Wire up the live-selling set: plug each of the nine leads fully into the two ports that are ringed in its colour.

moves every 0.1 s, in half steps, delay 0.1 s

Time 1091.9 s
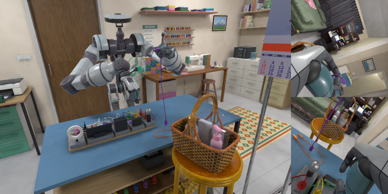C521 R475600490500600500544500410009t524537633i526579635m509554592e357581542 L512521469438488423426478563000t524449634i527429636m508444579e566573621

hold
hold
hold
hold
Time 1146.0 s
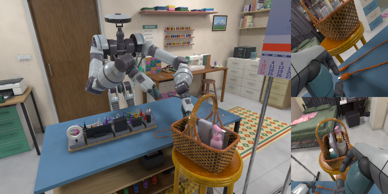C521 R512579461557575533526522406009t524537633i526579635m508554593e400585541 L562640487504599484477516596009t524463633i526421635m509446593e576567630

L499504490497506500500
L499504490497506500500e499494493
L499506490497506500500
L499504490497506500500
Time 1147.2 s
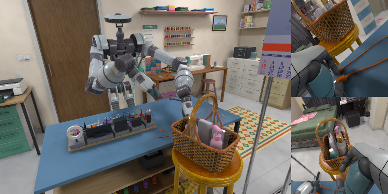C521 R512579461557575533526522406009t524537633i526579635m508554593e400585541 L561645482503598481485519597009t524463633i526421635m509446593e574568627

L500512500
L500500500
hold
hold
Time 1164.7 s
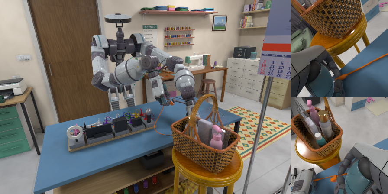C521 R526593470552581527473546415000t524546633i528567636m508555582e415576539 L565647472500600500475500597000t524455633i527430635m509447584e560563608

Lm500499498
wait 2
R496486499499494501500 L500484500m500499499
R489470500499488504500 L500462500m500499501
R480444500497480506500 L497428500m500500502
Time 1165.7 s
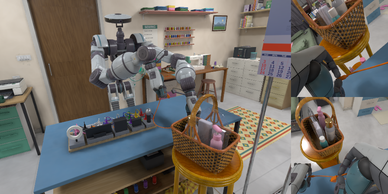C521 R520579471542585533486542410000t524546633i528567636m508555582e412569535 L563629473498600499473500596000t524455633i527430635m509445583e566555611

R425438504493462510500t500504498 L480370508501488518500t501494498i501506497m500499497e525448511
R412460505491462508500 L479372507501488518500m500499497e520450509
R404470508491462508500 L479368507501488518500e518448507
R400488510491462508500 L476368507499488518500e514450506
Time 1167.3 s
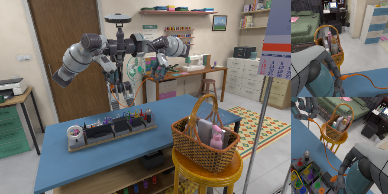C521 R442565478494598518571517432000t524546633i528567636m508555584e345566539 L505565490454587483445487583000t524455633i527430636m509444579e576536618

R417558510490462499500 L375502539494490517500e476526476
R429576508490464496500 L374506541494488517500e470530470
R441584508490464496500 L374506538494488517500e465532467
R448590507490464496500 L377520538494488517500e460540466
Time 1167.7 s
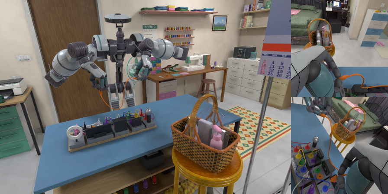C521 R424578479493600507588510454000t524546633i528567636m508555584e323570552 L476565499446580474439484578000t524455633i527430636m509444579e569543611

R450592507489464494500 L381540537493490516500i501507496m500500499e456554467
R452594506490464493500 L391564535493488516500e453570473
R453594507490464493500 L400580532491488517500e452582480
R455592506492468494500 L411592530491488517500e452592491
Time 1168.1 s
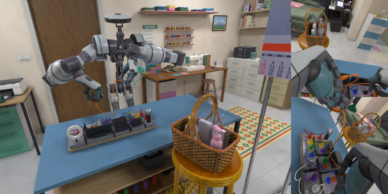C521 R415595480495600498597504475000t524546633i528567636m508555584e315573560 L455572505441573467435481574000t524455633i527430636m509444579e563551606

R460596506494476494500 L419600527491488514500e451600498
R472584503496486496500 L429590525490490513500e452592503
R483576503 L439580521491492511500e456578507
R494554500 L458558514494494508500e467556507
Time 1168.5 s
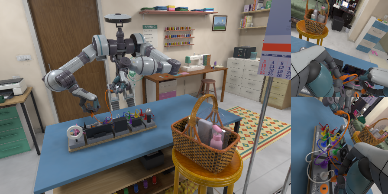C521 R407614481500600493600500492000t524546633i528567636m508555584e310577568 L438591510437565457432479570000t524455633i527430636m509444578e553570605

R499534499 L475534508497496506500
R500518500 L490518504
hold
L500500500
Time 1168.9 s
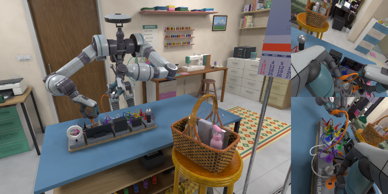C521 R406622481500600493600500493000t524546633i528567636m508555584e310579569 L432599512435561454430478568000t524455633i527430636m509444578e548578606

hold
hold
hold
R501502499499494499500 L500500500
R500504497496490496500 Lt500495499
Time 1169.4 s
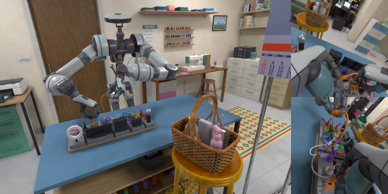C521 R406622481500600493600500493000t524546633i528567636m508555584e309579569 L432599512435561454430478568000t524455633i527430636m509444578e548578606

R500504497493488496500
R500504497493486496500
R500506497493486496500
R497510497494488494500
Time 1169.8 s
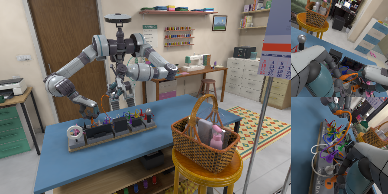C521 R406623480503599489600497501000t524546633i528567636m508555584e310580570 L432599512435561454430478568000t524455633i527430636m509444578e548578606

R499512499
R499512499
R500508500
hold
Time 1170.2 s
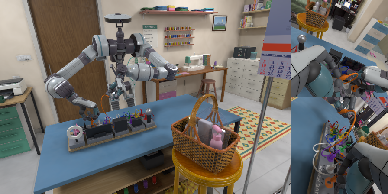C521 R406625480506599487600495506000t524546633i528567636m508555584e310582570 L432599512435561454430478568000t524454634i527430636m509444578e548578606

hold
hold
R500502500
R497506500
R499510499e497496500
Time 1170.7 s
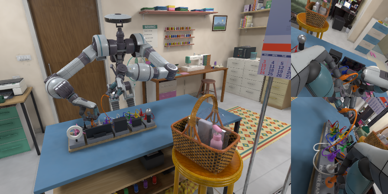C521 R406625480506599487600495506000t524546633i528567636m508555584e310582571 L432599512435561454430478568000t524454634i527430636m509444578e548578606

R501510499
R501508499
R500508500
hold
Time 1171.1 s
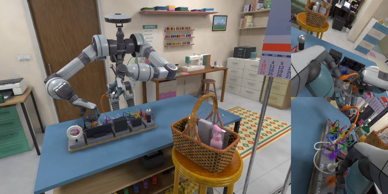C521 R406627480506599487600495506000t524546633i528567636m508555584e310581570 L432599512435561454430478568000t524454634i527430636m509444578e548578606

hold
Rt501505498i501494497m500500498
hold
Rt501506497i501493497m500500496
R500506500
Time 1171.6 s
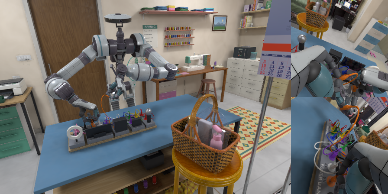C521 R406627480506599487600495506000t524546633i528567636m509555583e310582571 L432599512435561454430478568000t524454634i527430636m509444578e548578606

R500512500
R500516500t501507497m500501498
R500520500
R500524500
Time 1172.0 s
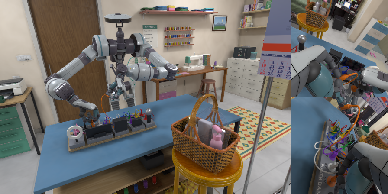C521 R406628480506599486600495506000t524546633i528567636m509555580e310582571 L432599512435561454430478568000t524454634i527430636m509444578e548578606

R499526499
R499528499
R497532500t501506498i501495498
R499532499t501505499i500496499m500499502
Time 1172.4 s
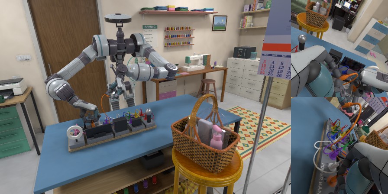C521 R406629480506599486600495506000t523546633i528567635m509556579e311583571 L432599512435561454430478568000t524454634i527430636m509444578e548578606

hold
R499522499 Li502508495
R499516499m500500502
R499508499
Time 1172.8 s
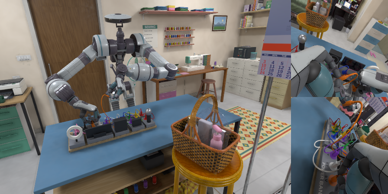C521 R406630480506599486600495506000t523546633i528567634m509555581e311583571 L432599512435561454430478568000t524455634i527430636m509444578e548578606

R499502499t501505499m500500503
R499498499
Rt501506498i501495498m501500500
Rt501506497i501494497m500500498
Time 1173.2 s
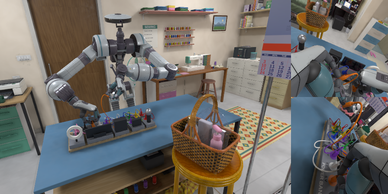C521 R406630480506599487600495506000t523546634i528567635m509555583e311583571 L432599512435561454430478568000t524455634i528431636m509444578e548579606

Rt501507497m500500497
Rm500501497
hold
R500500500i501493497m500501498
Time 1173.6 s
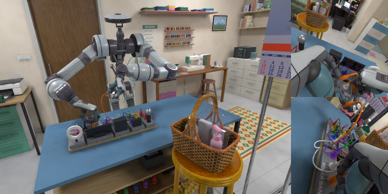C521 R406629480506599487600495506000t523546634i528567635m509555581e310583571 L432599512435561454430478568000t524455634i528431636m509444578e548578606

R500498500m500500499
Rt501506497i501494497
Rt501504498i501496498
Rt501505498i501495498
Rt501506497i501495497
Ri501494497
Rt501505497i501496497m500500501
Rt501500498i500502498m500499506
Rt501493499i499510499m500498510
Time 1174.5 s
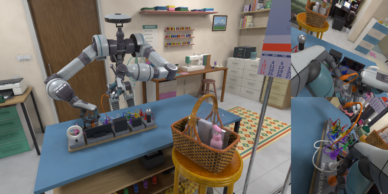C521 R406629480506599487600495506000t523546634i528567636m509556580e310582571 L432599512435561454430478568000t524455634i528431636m509444578e548578606

Rt500491500i498512500m500500508
Rt500492500i498510501m499500508
Rt500496500i499507500
Ri499504500
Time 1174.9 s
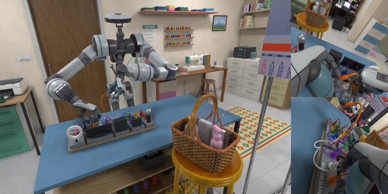C521 R406629480506599487600495506008t524538633i526578635m508555591e310582571 L432599512435561454430478568000t524455634i528431636m509444578e548578606

hold
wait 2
R500492500i500500501
R500476500
R503450503i500499500
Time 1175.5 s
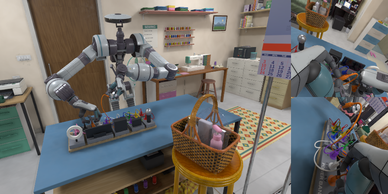C521 R406629480506599487600495506010t524537633i526581635m508555592e310582571 L432599512435561454430478568000t524455634i528431636m509444578e548578606

R507426507
R511416514507506501500i500498499
R517426520520518506500
R521440521531532509500i500499500
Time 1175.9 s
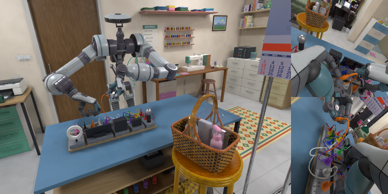C521 R407616481505599488600495505010t524537633i526580635m508555592e309578569 L432599512435561454430478568000t524455634i528431636m509444578e548578606

R523452517538540507500
R520458517541544504500
R518462518544546502500
R517460520544546499500
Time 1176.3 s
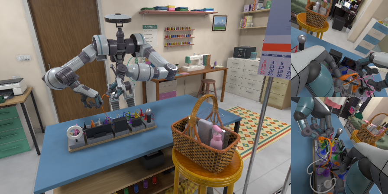C521 R411605486501599511598502479010t524537633i526580635m508555592e312574564 L432599512435561454430478568000t524455634i528431636m509444578e548578606

R516462518542546494500
R516464521541546490500
R514466523541544487500
R516466524541544485500
